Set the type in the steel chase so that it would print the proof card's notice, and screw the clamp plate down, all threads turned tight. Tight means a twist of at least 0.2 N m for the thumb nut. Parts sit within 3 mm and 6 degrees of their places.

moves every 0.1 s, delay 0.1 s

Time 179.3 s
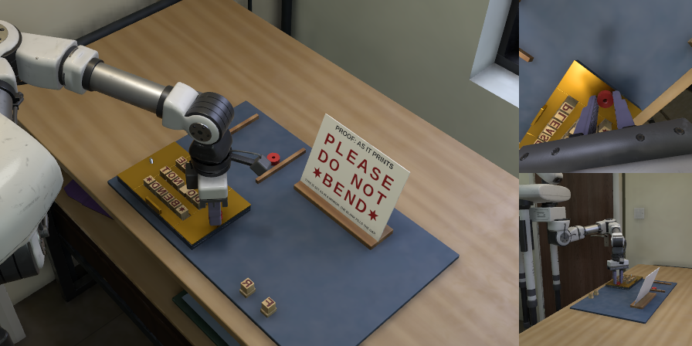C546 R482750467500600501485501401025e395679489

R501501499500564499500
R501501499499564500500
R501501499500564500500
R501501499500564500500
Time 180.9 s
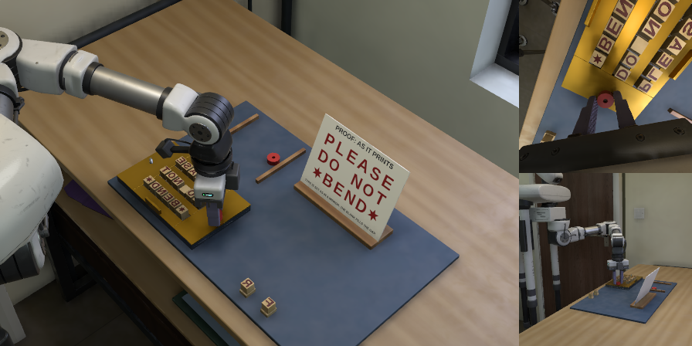C546 R482750467500600501511499599035e395681489

hold
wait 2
R500499500500476500500
R500499500500452500500e499502500
R500499500500438500500
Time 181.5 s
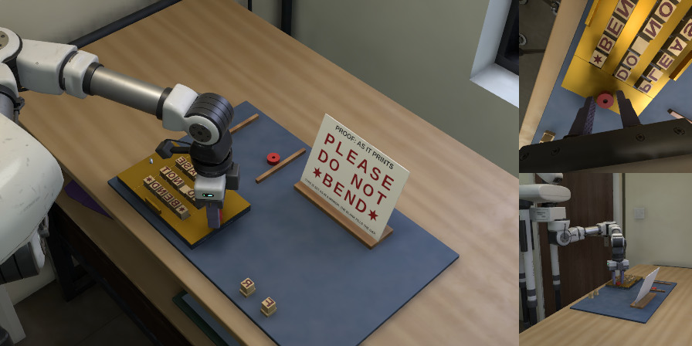C546 R482750467500600501491499600035e395681489

R500500500499437500500
R500500500499437500500
R500501500500437500500
R500500500500437500500
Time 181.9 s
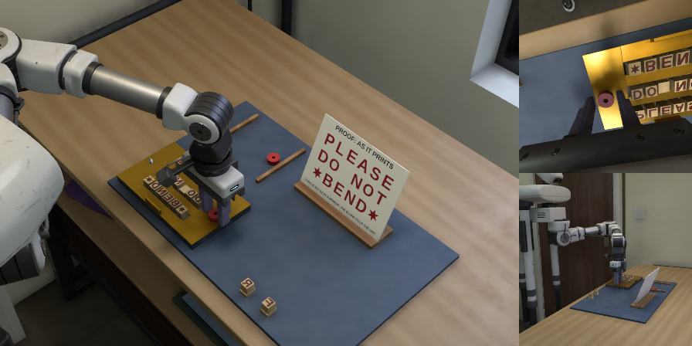C546 R482750467501600501418500558035e395680489

R500500500500437500500e500500500
R500500500500437500500
R500500500500437500500
R500500500499437500500
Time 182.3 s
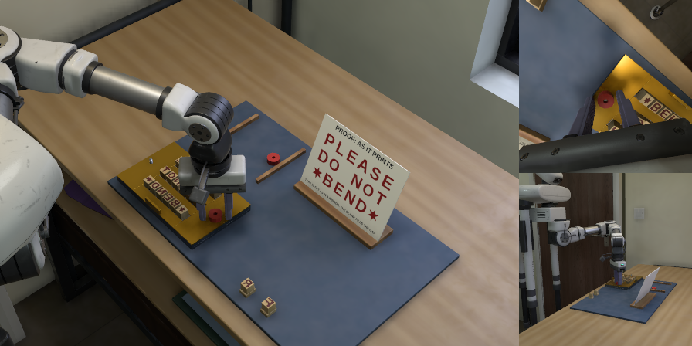C546 R482750467501600501403501475035e395680489

R500500500499437500500
R500500500500437500500
R500500500500437500500
R500500500500437500500e500500500
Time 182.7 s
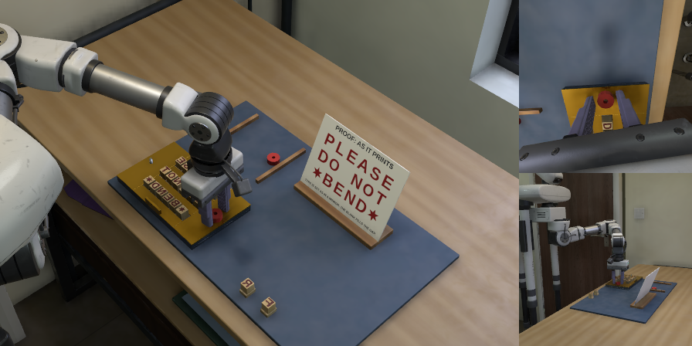C546 R482750467501600501456501410035e395678489

R500500500499437500500
R500500500500437500500
R500500500500437500500
R500500500500437501500
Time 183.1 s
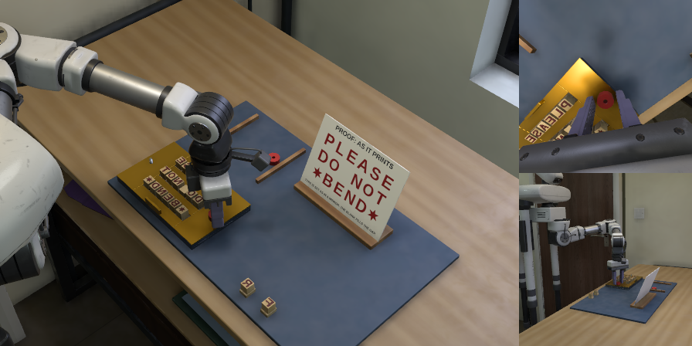C546 R482750467501600501540501408035e395677489

R500500500499437500500
R500500500500437500500e499498500
R500500500500437500500
R500500500500437500500
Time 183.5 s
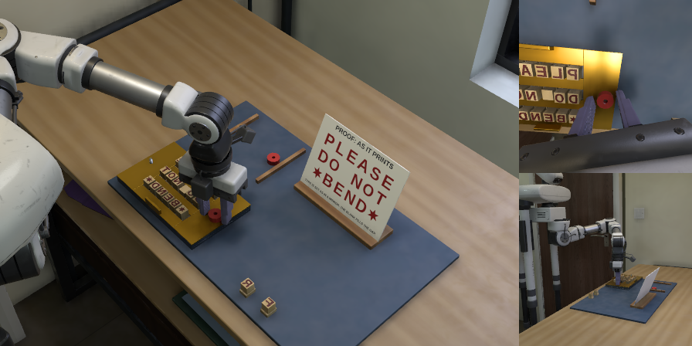C546 R482750467501600501596500471035e395676489

R500500500500440500465
R500500500500461500500
R500500500500483500500
R500500500
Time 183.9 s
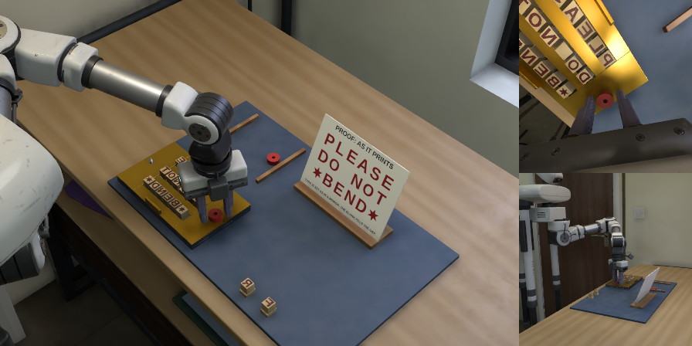C546 R482750467501600501593499536035e395675489

hold
hold
hold
hold
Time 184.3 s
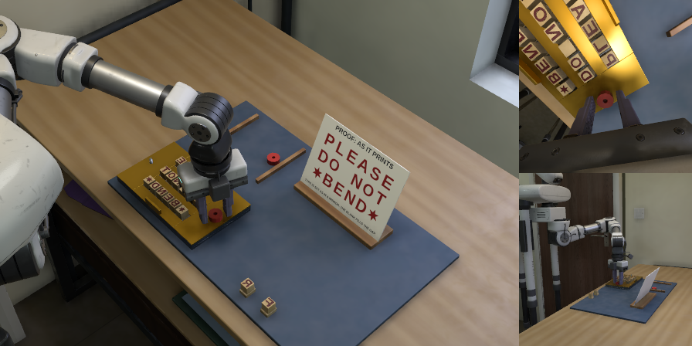C546 R482750467501600501593499537026e395675489

hold
hold
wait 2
R500500500500524500500
R500500500500548500500
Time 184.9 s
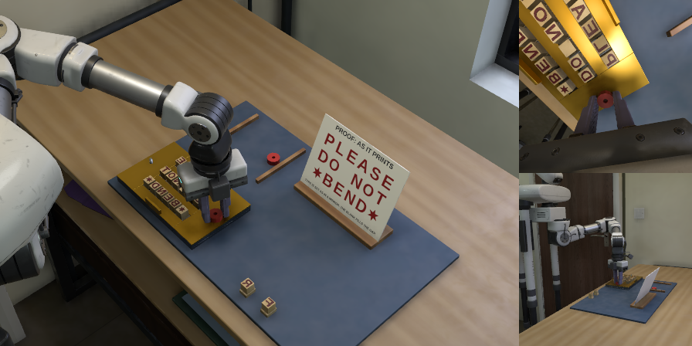C546 R482750467501600501593499536025e395675489

R500500500500562500500
R500500500500563500500e498507501
R500500500500564500500
R500500500500563500500
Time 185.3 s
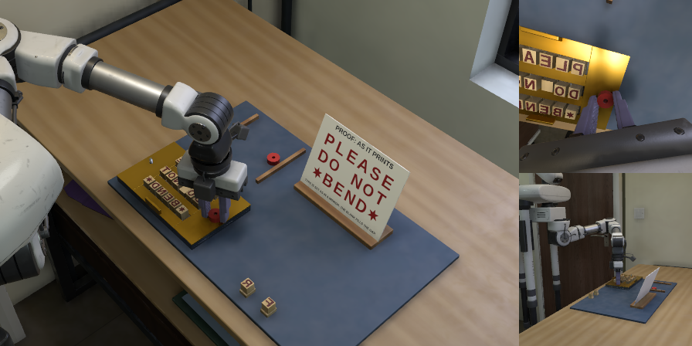C546 R482750467501600501584500446025e395677489

R500500500500563500500
R500500500500563500500
R500500500500564500500
R500500500500563500500
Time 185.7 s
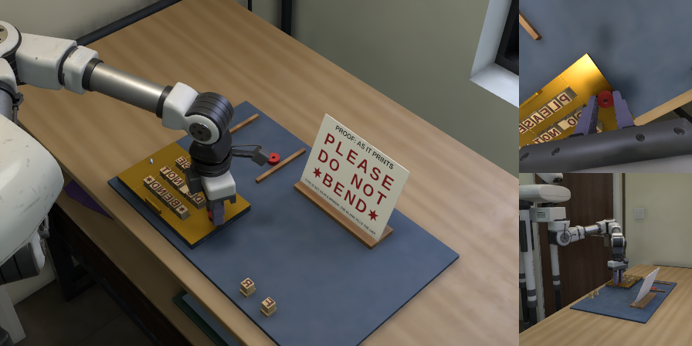C546 R482750467500600501513501401025e395678489

R500500500500563499500
R501500500500563499500e500505500
R501500500500564499500
R500500500500564500500
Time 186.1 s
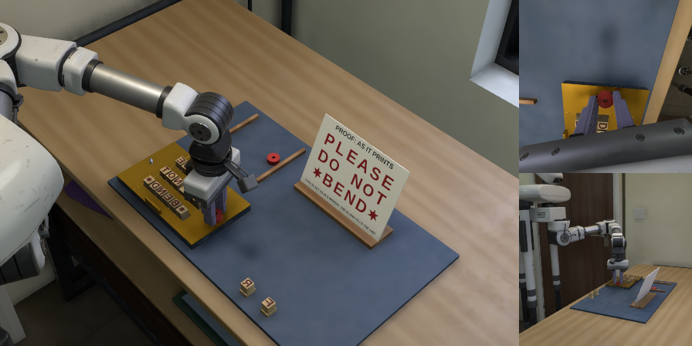C546 R482750467500600501441501419025e395679489

R500500500500563500500
R500500500500563499500
R500500500500563499500
R500500500500563499500
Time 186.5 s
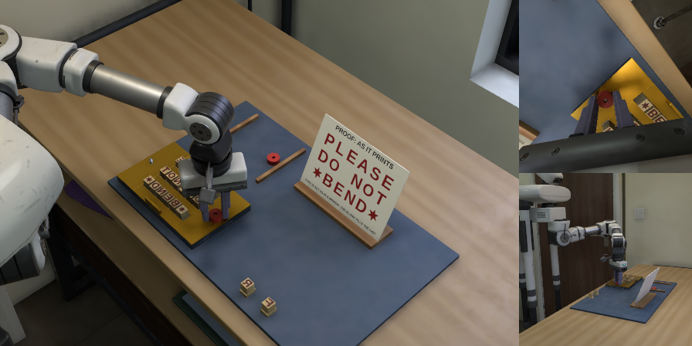C546 R482750467500600500400500493025e395680489

R500500500500563499500
R500500500500563499500
R500500500500563499500e499506500
R500500500500563499500
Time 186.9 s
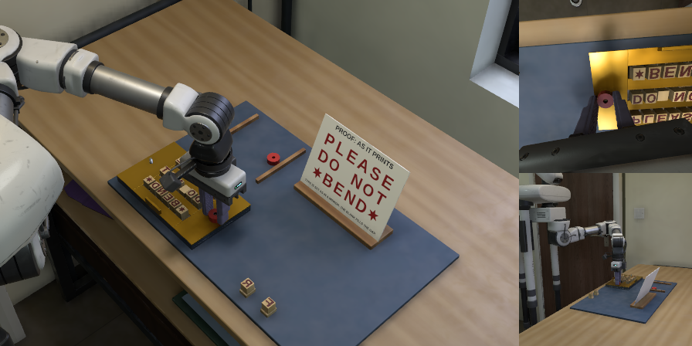C546 R482750467500600501438499578025e395681489

R500500500500564499500
R500500500500560499510
R500500500500539500500
R500500500500517500500
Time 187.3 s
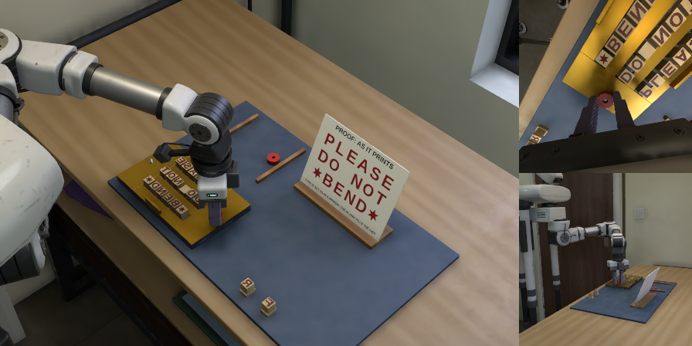C546 R482750467501600501505499600025e395681489

hold
hold
hold
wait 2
R500500500500475500500
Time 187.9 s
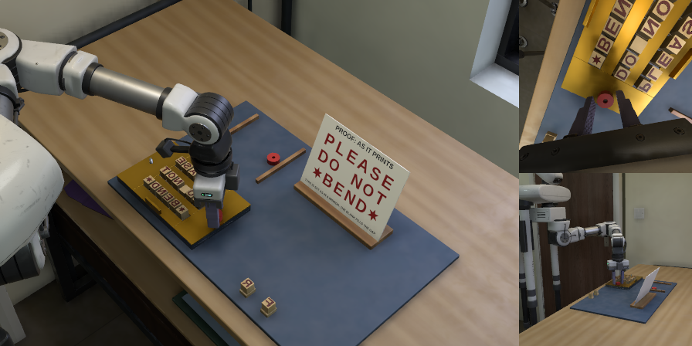C546 R482750467501600501512499599035e395681489

R500500500500451500500
R500500500500438500500
R500500500500437500500e501501500
R500500500500437500500
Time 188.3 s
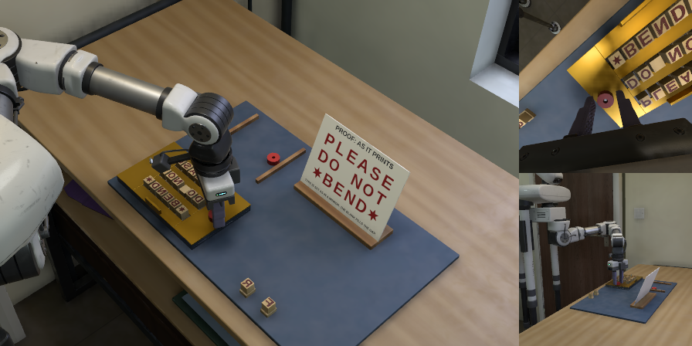C546 R482750467501600501460499592035e395681489

R500500500499437500500
R500500500499437500500
R500500500500436500500
R500500500500437501500
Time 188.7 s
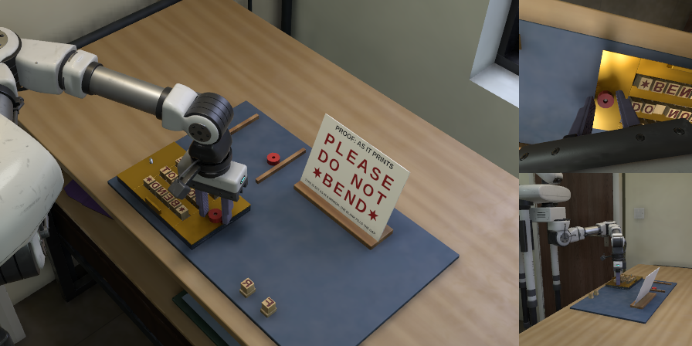C546 R482750467501600501402501519035e395680489

R500500500500437500500e500500500
R500500500500437500500
R500500500500437500500
R500500500500437500500
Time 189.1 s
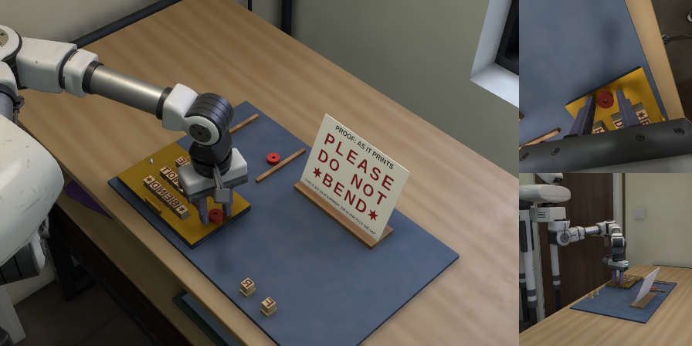C546 R482750467500600501422501437035e395679489

R500500500500436500500
R500500500500436500500
R500500500499437500500e499501500
R500500500500437500500
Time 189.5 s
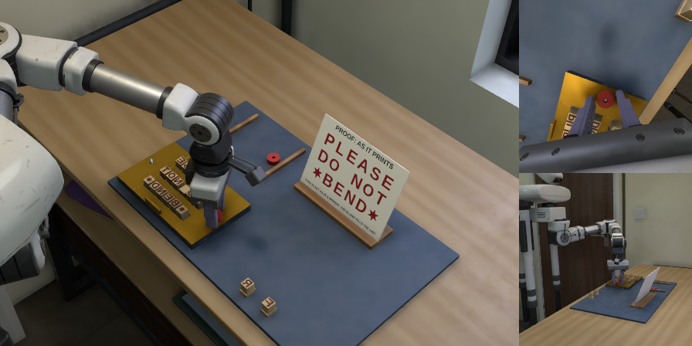C546 R482750467500600501498501400035e395678489

R500500500500437500500
R500500500500437500500
R500500500500437500500
R500500500500436500500
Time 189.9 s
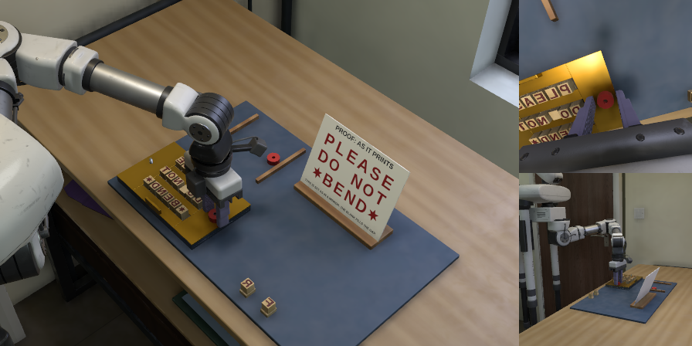C546 R482750467501600501567500426035e395678489

R500500499500436500500e500500500
R500500499500437500500
R500500500499441500465
R500500500500461500500
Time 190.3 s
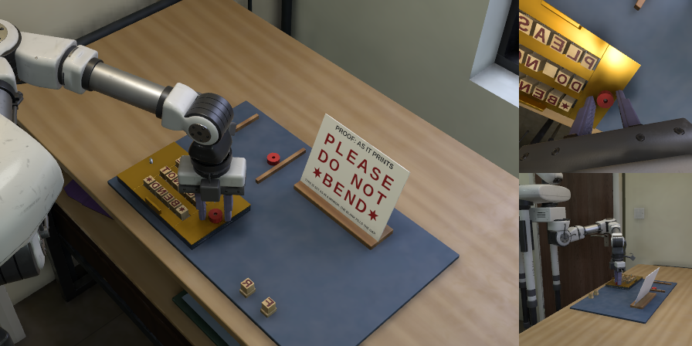C546 R482750467501600501600499504035e395677489

R500500500500483500500
hold
hold
hold
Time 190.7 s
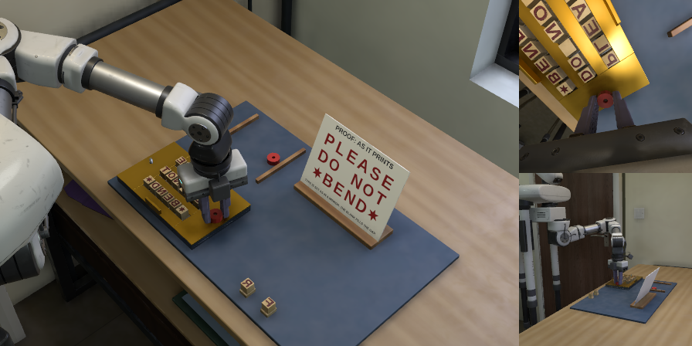C546 R482750467501600501593499538024e395676489

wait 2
R500500500500524500500
R500500500500548500500
R500500500500562500500
R500500500500563500500
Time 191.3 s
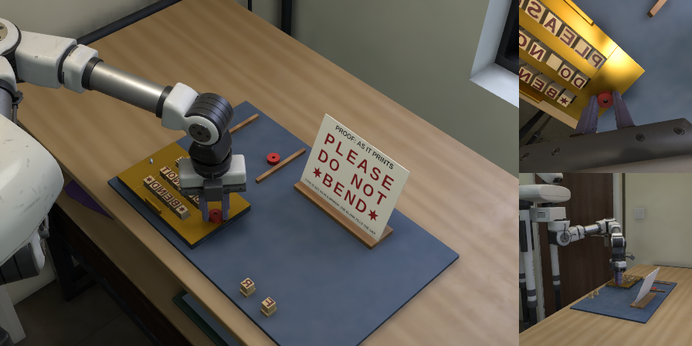C546 R482750467501600501599500487024e395676489

R500500500500563500500
R500500500500563500500
R500500500500563500500
R500500500500564500500e498507501
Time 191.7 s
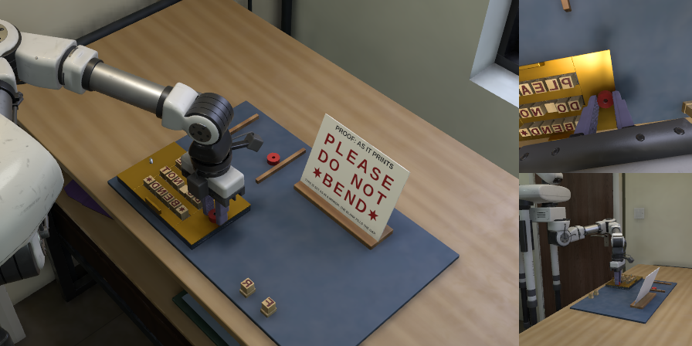C546 R482750467500600501563500423024e395677489

R500500500500564500500
R501500500500563499500
R501500500500563499500
R501500500500563499500
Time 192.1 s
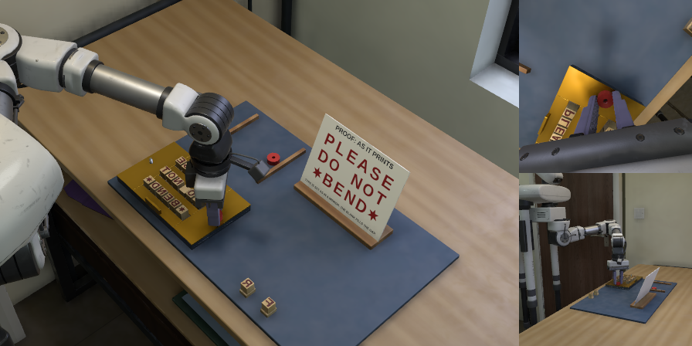C546 R482750467500600501482501402024e395679489

R501500500500563499500
R500500500500563499500
R500500500500564499500
R500500500500564499500
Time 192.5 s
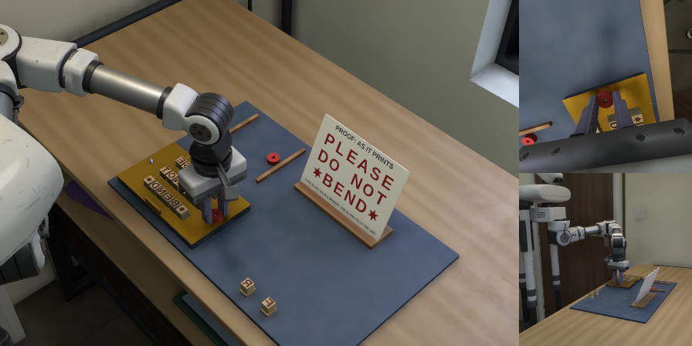C546 R482750467500600501408500460024e395680489

R500500499500563499500
R500501499500563499500
R500501499500563499500e499505500
R500501499500563499500
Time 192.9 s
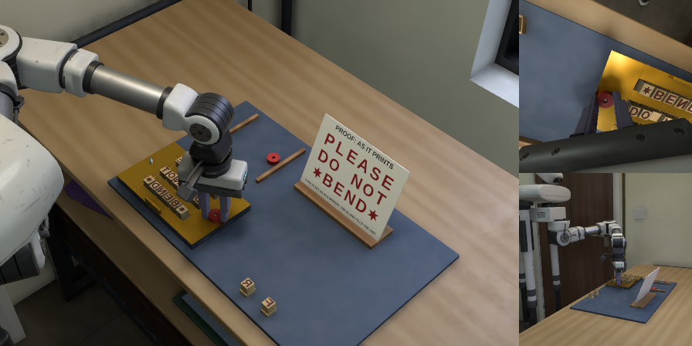C546 R482750467500600501406500534024e395680489

R500501500500563500500
R500501500500564500500
R500501500500564500500
R500501500500559500510
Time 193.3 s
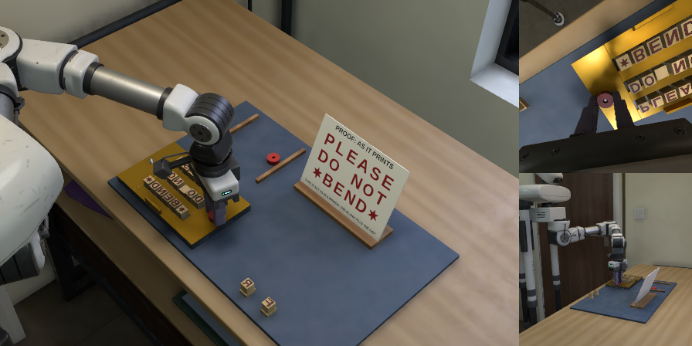C546 R482750467500600501466499594024e395681489

R500501500500539500500
hold
R500500500500503500500
hold
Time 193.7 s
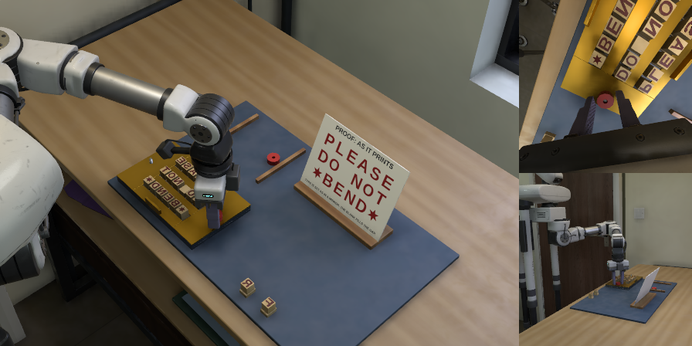C546 R482750467500600501510499599034e395681489

hold
hold
R500500500500476500500e500503500
R500500500500452500500
R500500500500438500500
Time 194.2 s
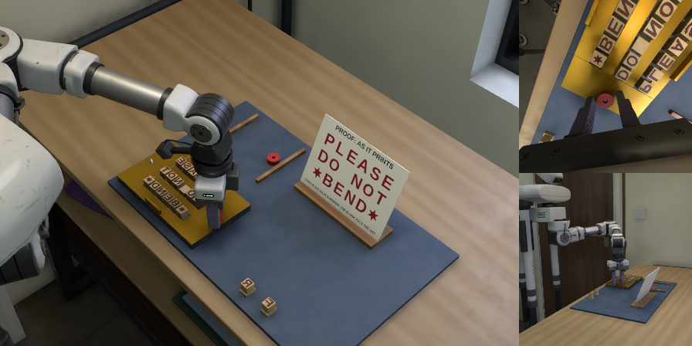C546 R482750467500600501491499600034e395681489

R500500500500437500500
R500500500500437500500
R500500500500437500500e500500500
R500500500500437500500
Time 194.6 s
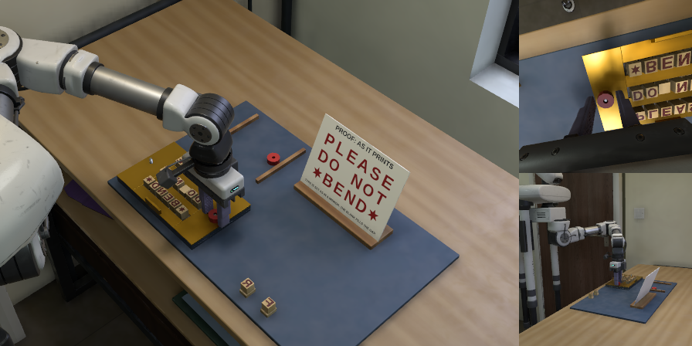C546 R482750467500600501418500558034e395680489

R500500500500437500500
R500500500500437500500
R500500500500437500500
R500500500500437500500e500500500
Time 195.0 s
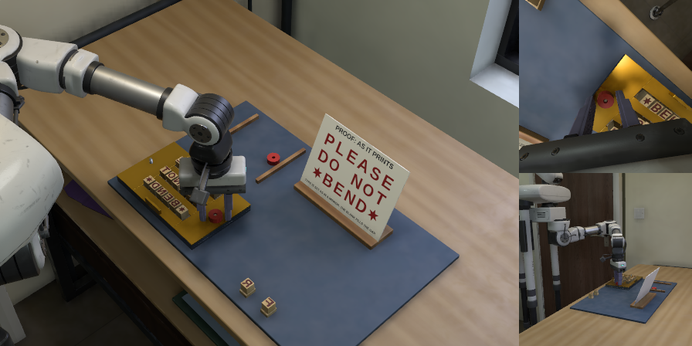C546 R482750467500600501403501475034e395679489

R500500500500437500500
R500500500500437500500
R500500500500437500500
R500500500500437500500
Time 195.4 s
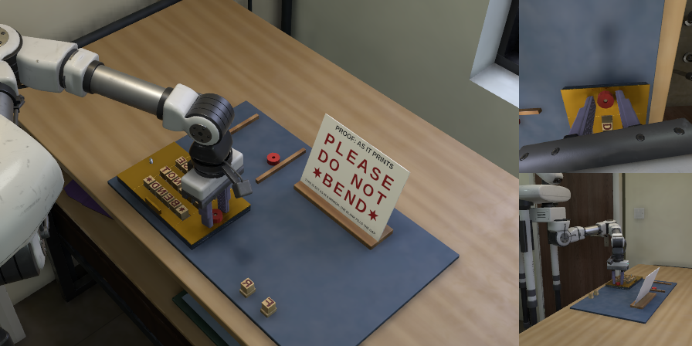C546 R482750467500600501447501416034e395679489

R500500500500437500500e500501500
R500500500500437500500
R500500500500437500500
R500500500500437500500
